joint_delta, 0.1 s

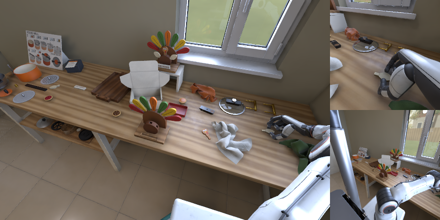R joints 40 67 56 38 72 -88, 731 -287 825, -2 50 -86, 99 11 5, 14, tips 25 40 155, 25 89 157, 9 62 90, -14 59 81, -31 59 73. Torso joints 532. Base. Camera 19 177 1600, 66 19 -72, 28 -96 0

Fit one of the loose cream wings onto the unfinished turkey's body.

R500491505497503503486t501515495i502486494m500502498r500502498l500501499 B500500500
